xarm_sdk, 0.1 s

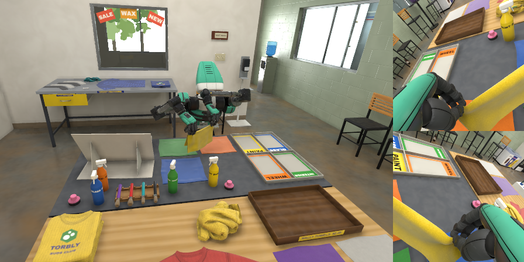R 629 -228 200, -5 11 -99, 73 68 4, 0, tips 16 50 120, 23 58 126, 4 57 125, -12 50 119, -28 52 109. L 505 -69 197, 9 -8 -99, -84 -55 -3, 0, tips 14 -49 121, 22 -58 126, 4 -59 125, -12 -50 119, -28 -53 109. Base. Camera 1927 -498 806, -89 20 -41, 21 98 4
right.set_servo_cartesian([628.9, -228.4, 200.1, 177.9, -6.8, 133.2])
right.set_gripper_position(0)
right.move_thumb(15.9, 50.1, 120.3)
right.move_index(23.2, 57.8, 125.8)
right.move_middle(3.9, 56.6, 125.2)
right.move_ring(-11.9, 50.3, 119.2)
right.move_little(-28.0, 52.5, 109.0)
left.set_servo_cartesian([505.4, -69.2, 197.3, -178.3, -6.9, -57.0])
left.set_gripper_position(0)
left.move_thumb(14.4, -49.1, 120.5)
left.move_index(21.5, -58.3, 126.1)
left.move_middle(3.6, -58.8, 125.0)
left.move_ring(-11.7, -49.8, 119.2)
left.move_little(-28.0, -52.9, 109.0)
base.move(0.0, 0.0, 0.0)

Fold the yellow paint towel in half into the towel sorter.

right.set_servo_cartesian([628.9, -228.4, 200.2, 177.9, -6.7, 133.2])
right.set_gripper_position(2)
right.move_thumb(21.1, 78.9, 101.3)
right.move_index(19.7, 33.6, 114.5)
right.move_middle(4.4, 44.0, 119.7)
right.move_ring(-11.6, 50.4, 118.9)
right.move_little(-27.8, 53.3, 109.0)
left.set_servo_cartesian([505.2, -69.1, 197.4, -178.3, -6.9, -57.0])
left.move_thumb(20.6, -78.8, 101.4)
left.move_index(19.5, -31.6, 113.2)
left.move_middle(4.7, -46.6, 119.7)
left.move_ring(-11.5, -50.3, 119.6)
